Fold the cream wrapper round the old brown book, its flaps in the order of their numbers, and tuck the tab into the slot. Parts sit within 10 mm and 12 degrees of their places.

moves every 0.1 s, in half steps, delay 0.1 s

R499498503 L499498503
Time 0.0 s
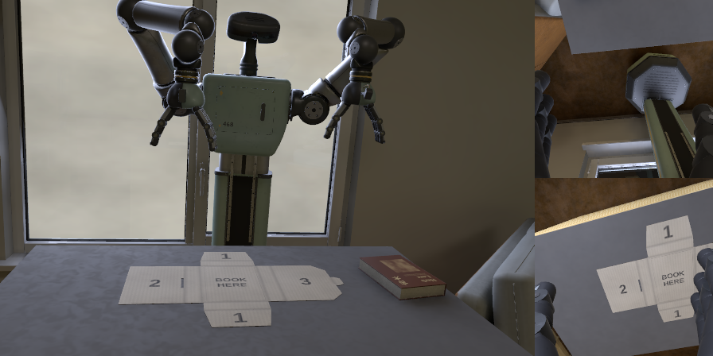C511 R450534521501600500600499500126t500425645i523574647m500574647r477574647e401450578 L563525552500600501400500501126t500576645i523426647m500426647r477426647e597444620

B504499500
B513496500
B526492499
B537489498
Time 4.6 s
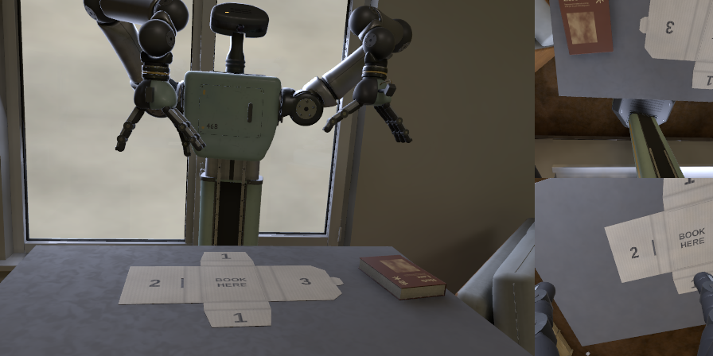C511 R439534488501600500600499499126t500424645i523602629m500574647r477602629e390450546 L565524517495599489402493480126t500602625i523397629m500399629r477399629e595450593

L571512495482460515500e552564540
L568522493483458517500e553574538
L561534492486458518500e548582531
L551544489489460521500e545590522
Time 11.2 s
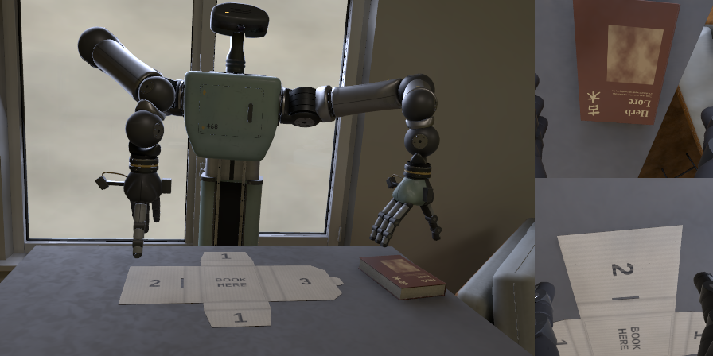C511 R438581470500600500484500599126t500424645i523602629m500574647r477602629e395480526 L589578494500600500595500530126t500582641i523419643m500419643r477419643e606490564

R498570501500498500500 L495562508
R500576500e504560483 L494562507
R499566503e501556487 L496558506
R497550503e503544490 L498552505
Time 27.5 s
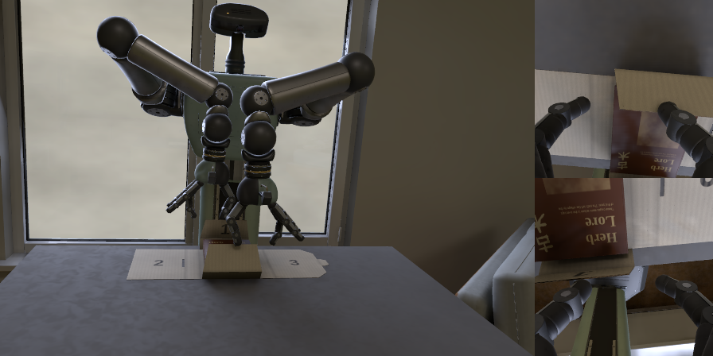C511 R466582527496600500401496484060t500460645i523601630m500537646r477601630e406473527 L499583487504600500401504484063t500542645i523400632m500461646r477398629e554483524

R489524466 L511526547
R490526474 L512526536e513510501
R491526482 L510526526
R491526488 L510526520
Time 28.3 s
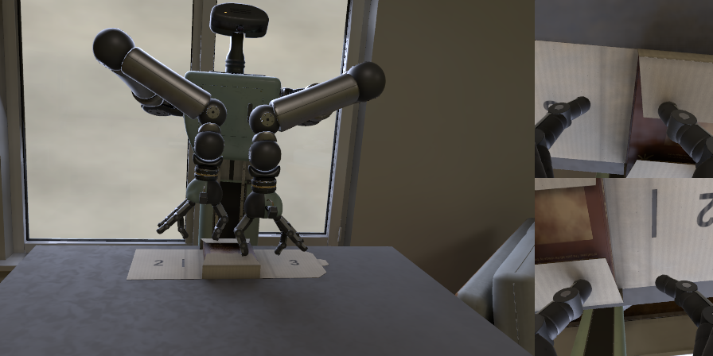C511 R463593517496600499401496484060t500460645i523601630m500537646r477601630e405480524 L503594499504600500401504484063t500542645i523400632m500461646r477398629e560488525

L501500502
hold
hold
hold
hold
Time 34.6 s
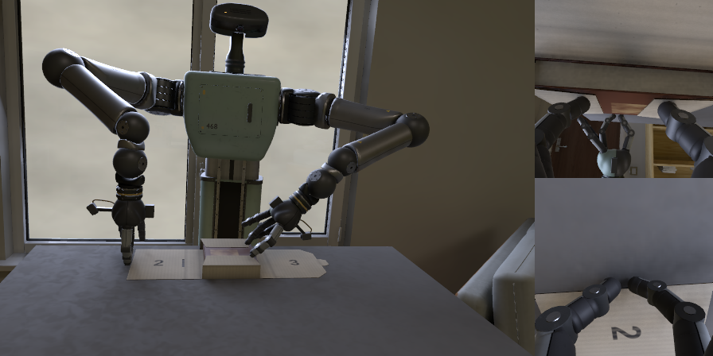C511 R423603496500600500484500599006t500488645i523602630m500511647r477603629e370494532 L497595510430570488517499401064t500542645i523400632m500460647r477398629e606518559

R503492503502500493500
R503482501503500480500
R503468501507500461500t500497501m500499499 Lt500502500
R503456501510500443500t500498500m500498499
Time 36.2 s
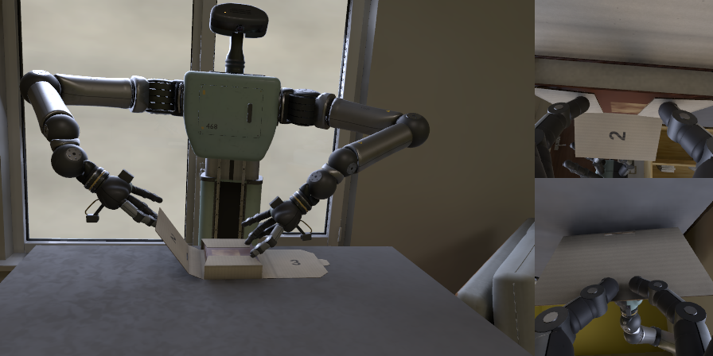C511 R437580499580559513484500599009t500486645i523602629m500512647r477603629e344508554 L497595509430570488517500402065t500542645i523400632m500460647r477398629e606519560

R560510507500498500500
R573518511499498503500t500501500 L501508504499502498500
R567526513498500505500 Lt500499501
R563532515498500507500
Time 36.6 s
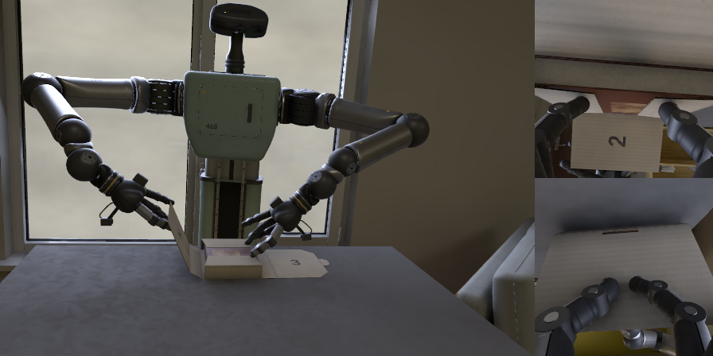C511 R447582500579559514483500599008t500487644i523602629m500512647r477603628e347510550 L497595509430570488517500402065t500542645i523400632m500460647r477398629e606519560

R557532510498500507500t500500501e535508463 L500508504m500500499
R551530511498500507500t500499501 Lt500499500
R544524509498500505500
R536520510
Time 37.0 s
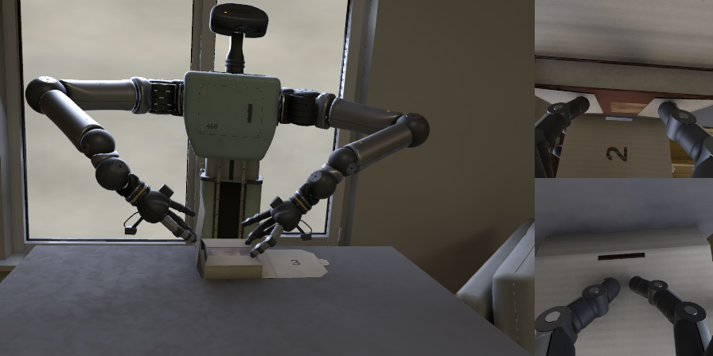C511 R460589502576563513483500599008t500487645i523602629m500512647r477603629e354512543 L497595509430570487517499402065t500542645i523400632m500460646r477398629e606519560

R526516507t500499500 Lm500501501
R517512504 Lt500498500
R508508503 L504504505
R505506502 L524494508
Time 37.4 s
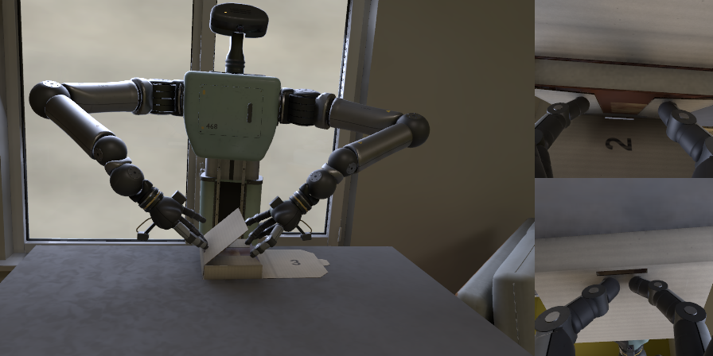C511 R466593503576564513483500599008t500487645i523602629m500512647r477603629e358515540 L497595509430570487517499402064t500542645i523400632m500460646r477398629e606519560

R505506502 L549484511
R503506503t500498501 L570474510496510491500
R503504503t500498501m500499499 L582472507494520479500t500501500
R503506503 L587484499491534465500
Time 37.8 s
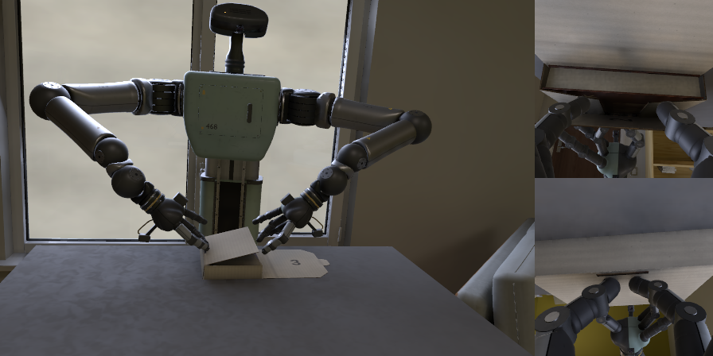C511 R467594503576564513483501599007t500487644i523602629m500512647r477603629e358515539 L506592511432572489515498401062t500541645i523400632m500461647r477398629e610516567

R503508503 L584496492488544451500m500499500
R501508502t500497501 L581502489488550445500e474460443
R501508502 L584504490486552441500e467456442
Rm500501501 L580506491486550441500
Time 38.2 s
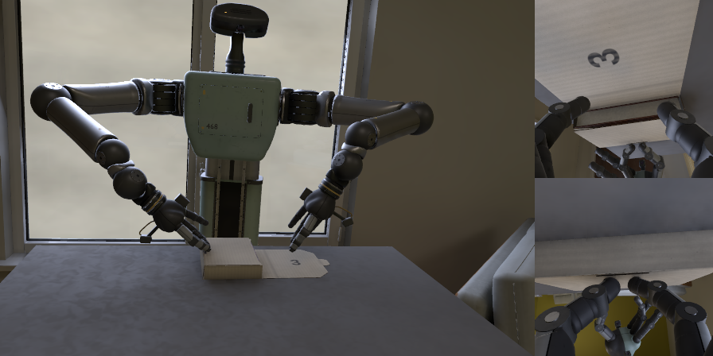C511 R467595503576564513483501598006t500488644i523602629m500511646r477603629e358516539 L526591510456590498483490402063t500541645i523400632m500460647r477398629e608508563

Rt500496502 L572510492488548445500e462464446
L557518493490538457500e469470458
Rt500495502 L545526496493524471500e479484474
L525536499497512486500e487502483
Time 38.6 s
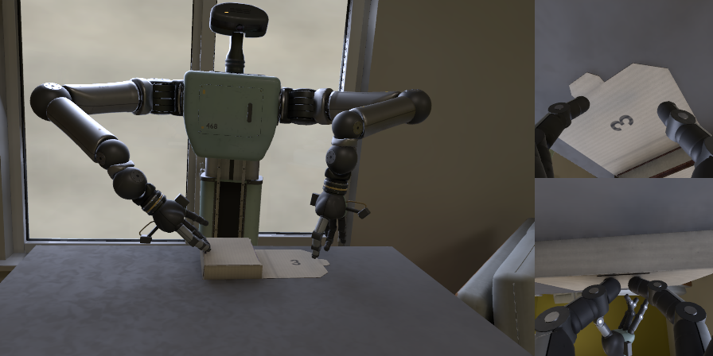C511 R468595503576564513483501598006t500488644i523602629m500512647r477603629e359516539 L542594507491600497449493414064t500541645i523400632m500460647r477398629e602501554

L509538501
L502530499499500498500
Rt500495503 L500518500
Rt500494503 L498508501
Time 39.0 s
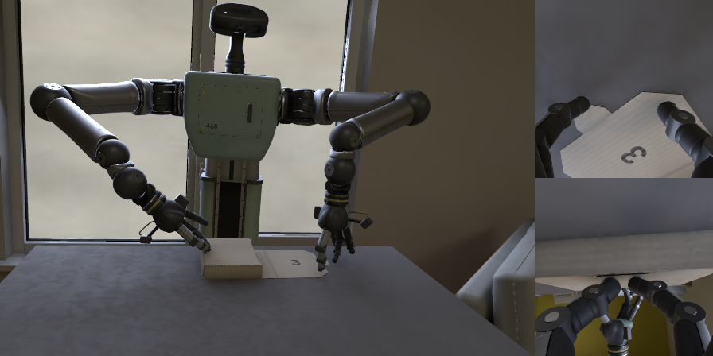C511 R468595503576564513483501599007t500487644i523602629m500512647r477603629e358516539 L546602507497600496444496417064t500541645i523400632m500460647r477398629e601503552

hold
Lm500501500
hold
hold
Rt500494503 L498504505498490501500
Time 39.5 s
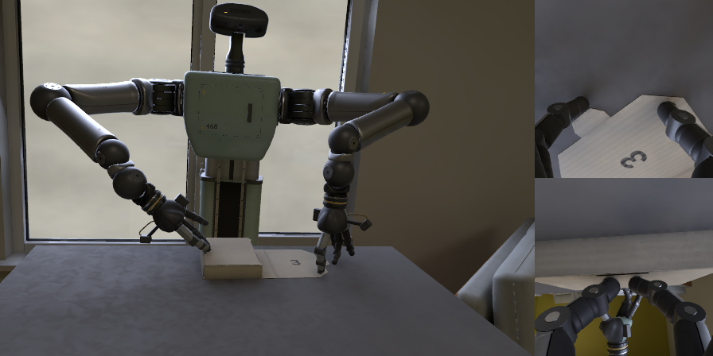C511 R467595503576564513483501598007t500487645i523602629m500512647r477603629e358516539 L545602507498600497444496417064t500541645i523400632m500460646r477398629e600503551

L496504506498480501500
Rt500493503 L494504507501478502500
Rt500493502 L492504507501482502500
L493504505500488500500
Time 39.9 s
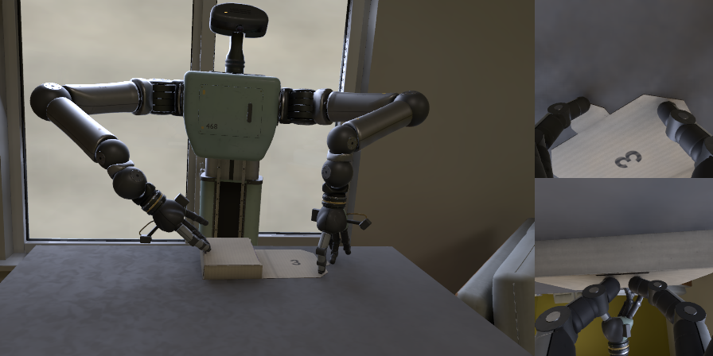C511 R467594503576564513483501598007t500487645i523602629m500512647r477603629e358516539 L545602507499600496453496412063t500541645i523400632m500461646r477398629e600503551

hold
Rt500493502 L496502501503498501500
R499508503 L494500502508500499500
L494500500511500496500m500499501e477490472
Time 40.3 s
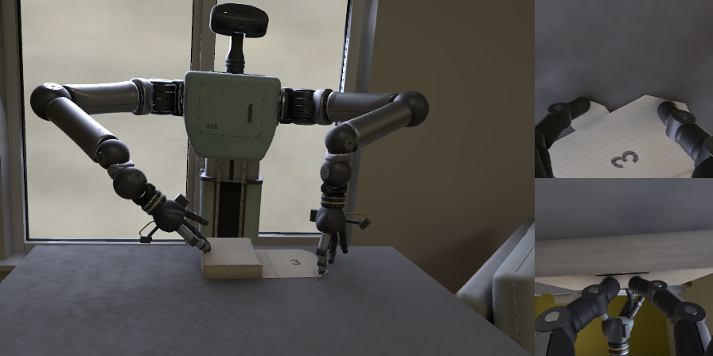C511 R468595503576564513483501598008t500487645i523602629m500512647r477603629e358516539 L545603508500600498458498409063t500541645i523400632m500461646r477398629e599503550

Rt500493503 L493498498513498495500
L491496499517494494500e459476460
L491494499519492493500e451468456
L489496500519488493500t500502500e453470460
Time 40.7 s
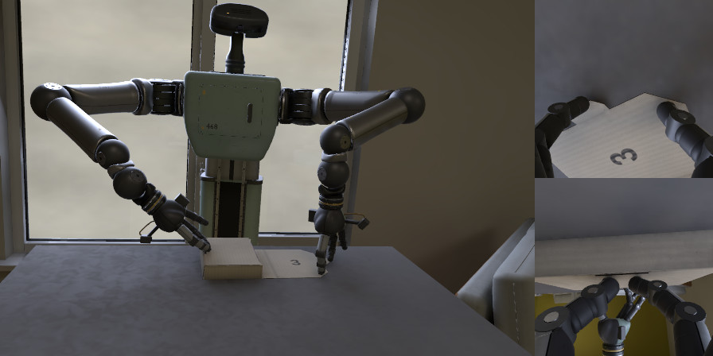C511 R468595503576564513483501598008t500486645i523602629m500512647r477603629e358516539 L544602507504600507459508409063t500541645i523400632m500459647r477398629e593500544

Rt500493502 L489496500518484495500
L489496500516482496500
L492498501510486498500
L503502501500510500500
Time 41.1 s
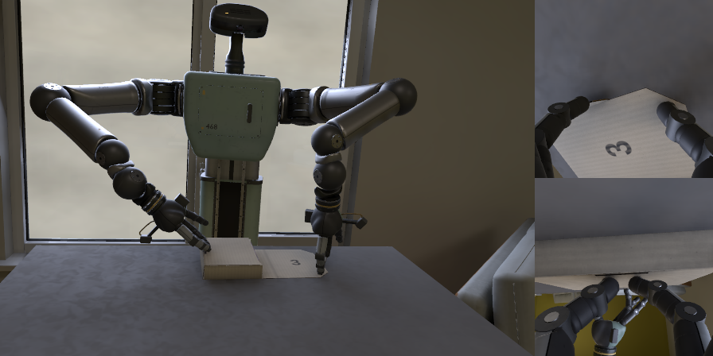C511 R468595503576564513483501598008t500486645i523602629m500512647r477603629e358516539 L543600507507598520469521407063t500541645i523400632m500460647r477398629e585496537

L511506502489534504500t500503501
L516510503480540510500m500501500
L517512504475534514500
L511512507475516514500
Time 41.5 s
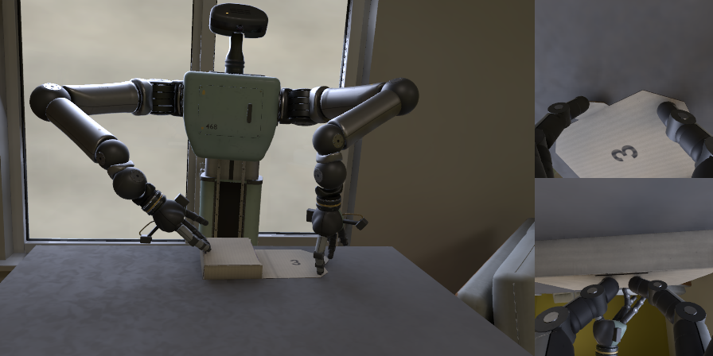C511 R468595503576564513482501598009t500486645i523602629m500512647r477603629e358516539 L544601507506599511453513413064t500541645i523400632m500460647r477398629e589496541

L503508507480498510500t500502500
L496502506496484501500
L488500502509478496500t500500499
L485498499515474494500t500499500m500499500
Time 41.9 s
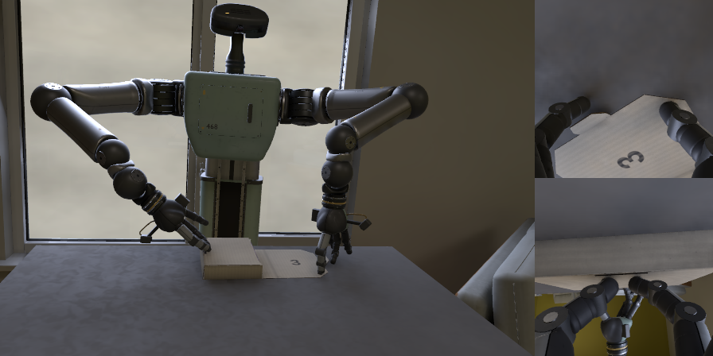C511 R468595503576564513483501598009t500486645i523602629m500512647r477603629e358516539 L545603508500600499451499413065t500543645i523400632m500461647r477398629e597498548

L486496503515472494500t500499500
Rt500494503 L489498504511468496500e473498474
L487500505508466499500e480498482
L487500505504464500500
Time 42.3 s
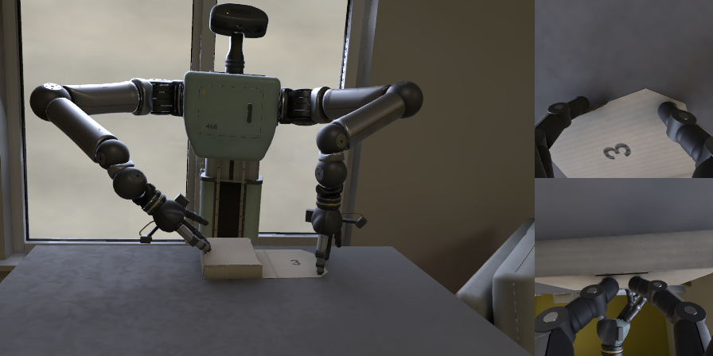C511 R468595503576564513483501598009t500486645i523602629m500512647r477603629e358516539 L542602508503600508471509405064t500542645i523400632m500460647r477398629e592497542

L487502505503462501500m500500499
Rt500495502 L489502504500470500500
L493500505498478501500
L505488513498486501500
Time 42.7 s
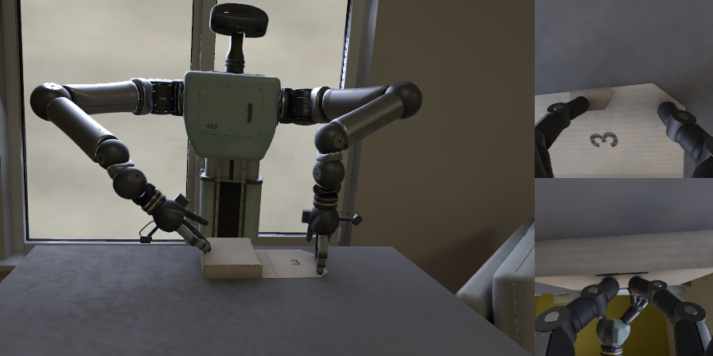C511 R467595503576564513483501598008t500486645i523602629m500512647r477603629e358516539 L540601508501599510496510401064t500541645i523400632m500460646r477398629e591498542

L516474524498490501500
L527478537489474498500
L533494543481460496500m500500501
L527512537484466497500
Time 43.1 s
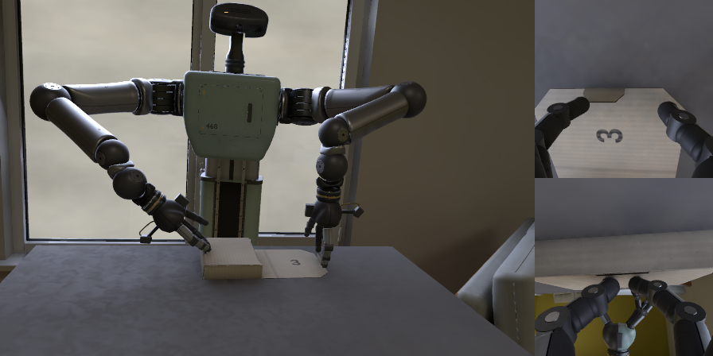C511 R468595503576564513483501598008t500487645i523602629m500512647r477603629e358516539 L542598513500600505510505401064t500542645i523400632m500460646r477398629e597498548

L514522520491480499500
L505524509496490500500
L501520502
L501510502
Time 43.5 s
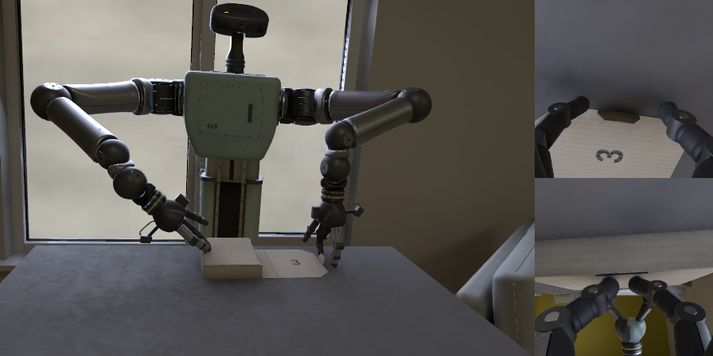C511 R468595503576564513483501598008t500486645i523602629m500512647r477603629e358516539 L546602518501600497528497404064t500542645i523400632m500460647r477398629e603501555

hold
hold
L496506500
Rt500495501 L491506499
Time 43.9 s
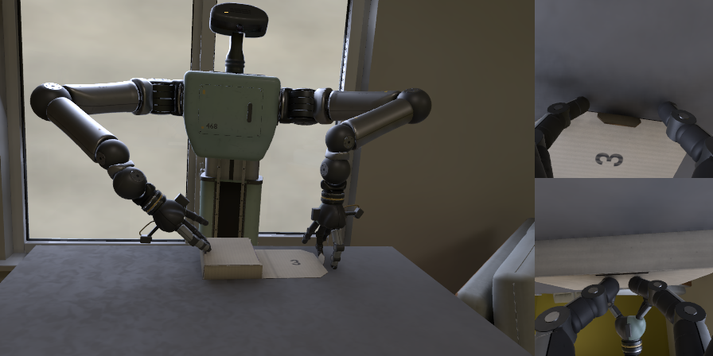C511 R468595503576564513483501598008t500486645i523602629m500512647r477603629e359516539 L546603518500600497528497404064t500542645i523400632m500460646r477398629e603501555

L489506498
L489504498
L491498499m500499501
L494492500498500501500
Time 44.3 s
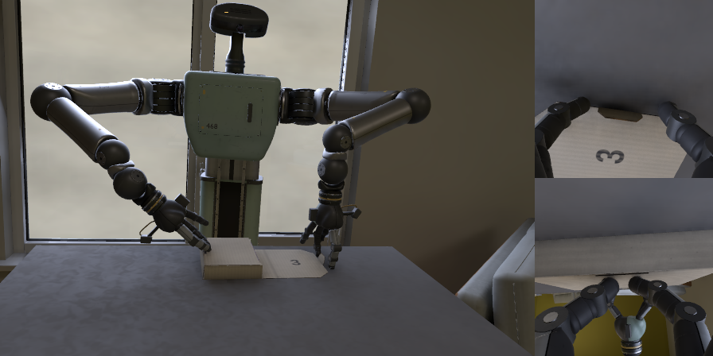C511 R468595503576564513483501598008t500486644i523602629m500512647r477603629e359516539 L545603517501600498528498404063t500542645i523400632m500461646r477398629e602501553

L498482501496500512500
L501472502494500528500
L501462502491500548500m500498500
Rt500496502 L499454503487500563500
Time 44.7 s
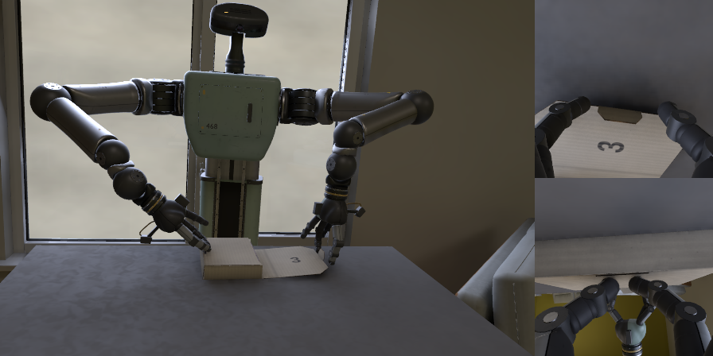C511 R468595503576564513483501598008t500486644i523602629m500512647r477603629e359516539 L545599518487599495528499404063t500542645i523400632m500461647r477398629e607502561

L491446499486500570500
L481442496485500572500
L472446494486500565500
Rt500497502 L460452491488500554500
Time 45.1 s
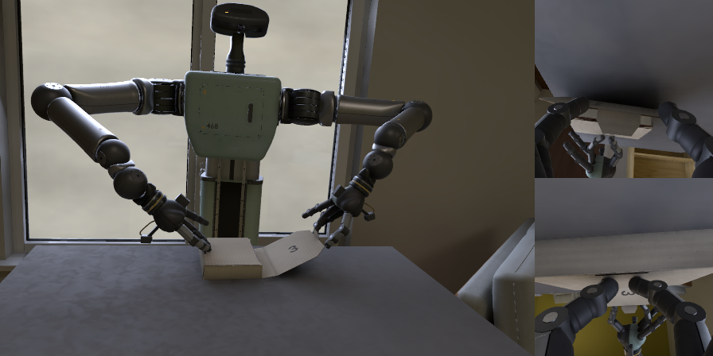C511 R468595503576564512483501599009t500486645i523602629m500512647r477603629e358516539 L541587517440579487527504404064t500542645i523400632m500460647r477398629e618509589

L452462491491500540500
L450472491495500527500
L466484496497498514500
Rt500497502
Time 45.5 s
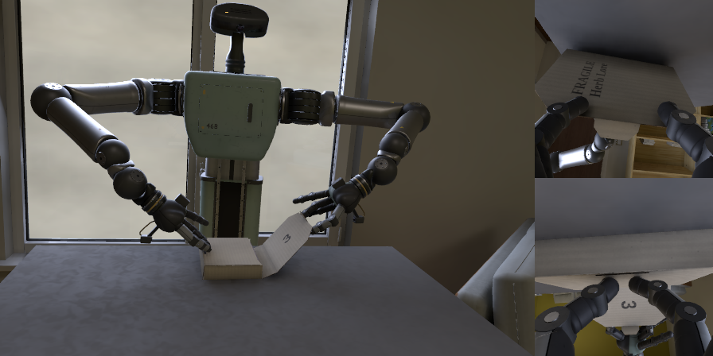C511 R468595503576564513483501598008t500486645i523602629m500512647r477603629e359516539 L531579515421560484525507403065t500542645i523400632m500459647r477398629e618511594

hold
Lm500501500
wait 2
L498500501
hold
Lm500501500
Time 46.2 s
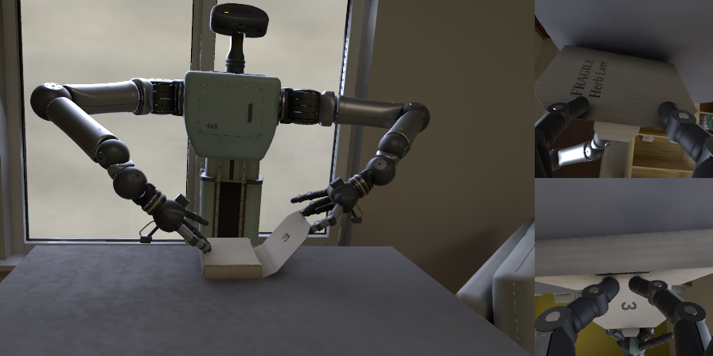C511 R468594503576564512483501598008t500487645i523602629m500512647r477603629e358516539 L531579515421559483526506404064t500542645i523400632m500459647r477398629e618511595

Rt500497501
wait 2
L466502496497504499500m500501500
L434504489496506495500
L420508486496508489500
Rt500497501e503504497 L424508486495508482500e478482414
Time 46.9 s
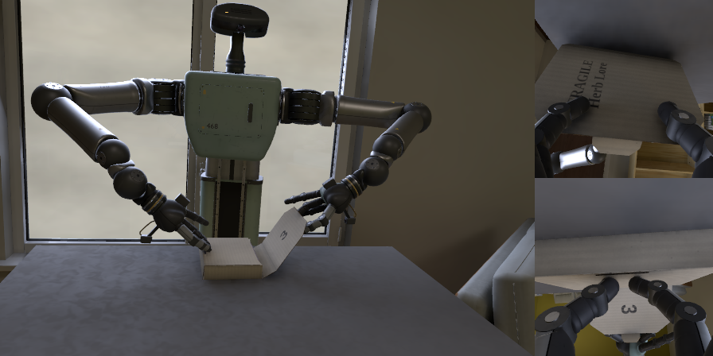C511 R468595503576564512483501599008t500486645i523602629m500512647r477603629e358516539 L524579514422560484523504403064t500542645i523400632m500460647r477398629e617510588

L424504486498508477500
L428498485501504474500
L426498485503502473500
L427500487505500473500
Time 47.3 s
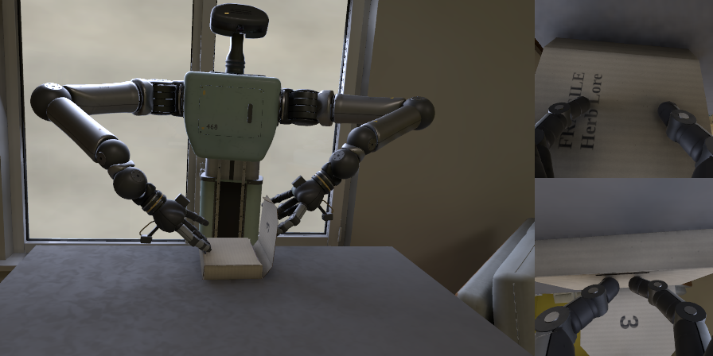C511 R468595503576564512483501598008t500486645i523602629m500512647r477603629e358516539 L508581511431572487518500402063t500542645i523400632m500461647r477397628e611506569

L432506489504500477500
L439512491504500481500m500499500
L454518498503500484500e443480434
L467520504501500487500
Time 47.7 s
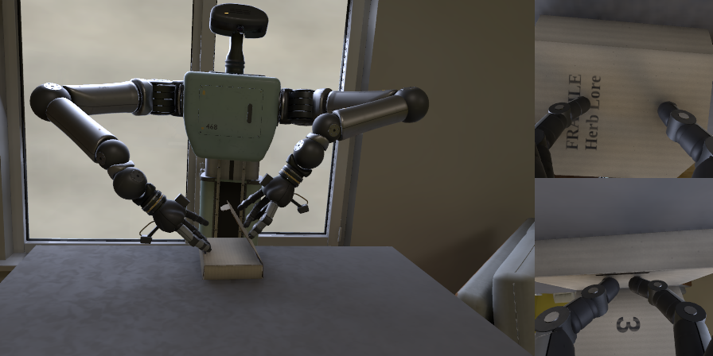C511 R468595503576564513483501598008t500486645i523602629m500512647r477603629e359516539 L494583508445583490518500402063t500542645i523400632m500461647r477397629e597500548

L481516505502500489500
L490512502
L496504500
hold
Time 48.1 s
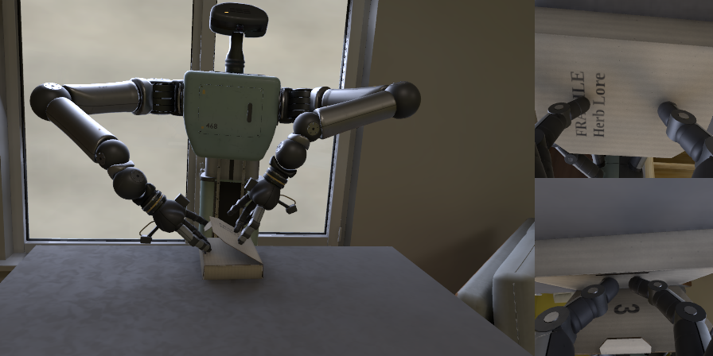C511 R468595503576564513483501598008t500486645i523602629m500512647r477603629e359516539 L489587509452587491518500402064t500542645i523400632m500460647r477397629e589498540

hold
L498502501
L498504501
R493504503
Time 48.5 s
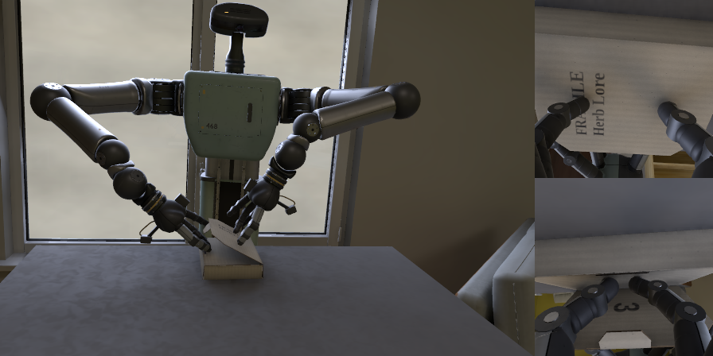C511 R468595503576564513483501598008t500486645i523602629m500512647r477603629e359516539 L489587509452587491518500402064t500542645i523400632m500460647r477397629e589498540

R487500501501500504500 L498502501
R473496497500500511500
R464492494497500516500 L501500502499502498500
R462490495497500520500t500499500 L506500504499520492500
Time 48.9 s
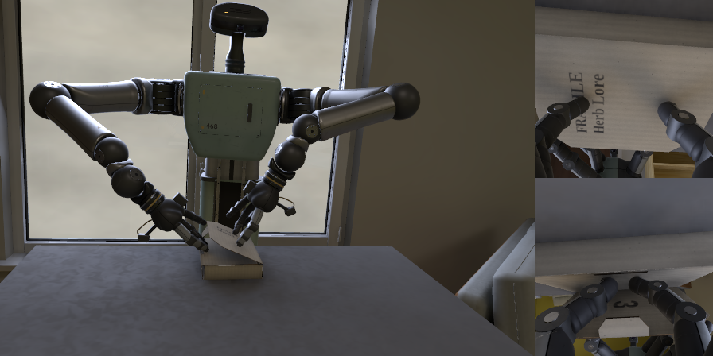C511 R465594503574566513482501598010t500485645i523602629m500512647r477603629e358514539 L488588508452587491518500402064t500542645i523400632m500459647r477397629e589499540

R467490498497500520500t500501500 L508502505499542485500
R478488498497500516500t500502499 L512504504496566478500
R489488498 L518506502489584472500e431454460
L518506497477592474500e434452467
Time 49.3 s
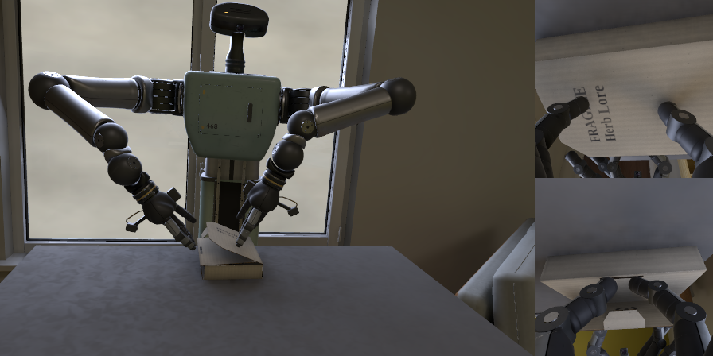C511 R458593502564576511483500598010t500485646i523602629m500512647r477603629e357508539 L491589509460592503488498401065t500542645i523400632m500459647r477397629e583495536

R499496503501500502500 L518508495467596480500e450456480
L517512494458594490500
L515516488454590502500
L511518485459580516500
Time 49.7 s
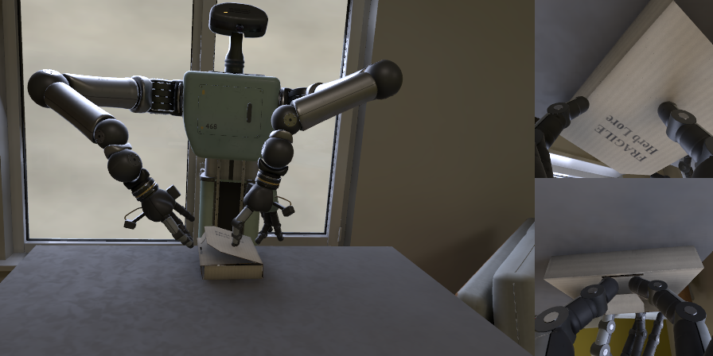C511 R457592501563577511482500598009t500486645i523602629m500512647r477603629e358507539 L495591507476597502426483435064t500542645i523400632m500459647r477397629e573486532

L507516485465568522500
L500510489479542517500e541536519
L490502497491514510500e522534507
L489498500
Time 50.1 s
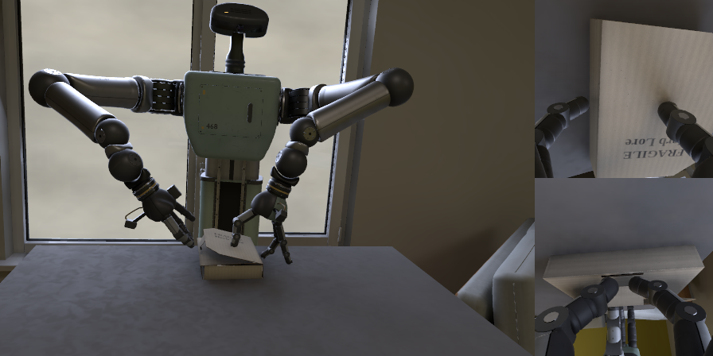C511 R458592501563577511483500598009t500486645i523602629m500512647r477603629e358507539 L496594504463592493409462483064t500542645i523400632m500459647r477397629e583491536

hold
hold
L499498503
hold
hold
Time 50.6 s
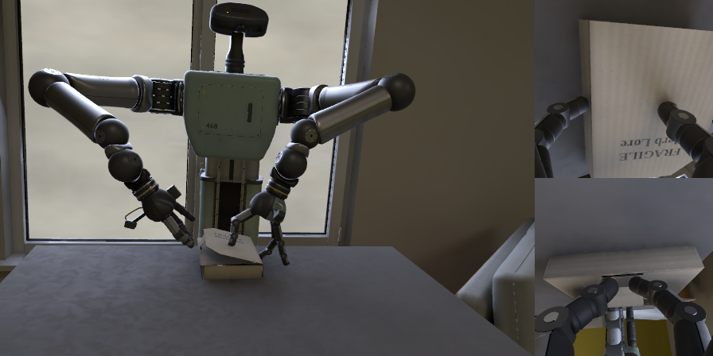C511 R458592501563577511482500598009t500486645i523602629m500512647r477603629e358507539 L494594504461592492410460484065t500542645i523400632m500459647r477397629e584493536

R503498503 L496500501502500495500
R510496503 L494500500503500490500
R514502503 L494500500501500491500m500501500
R515508505 L496500501500500496500
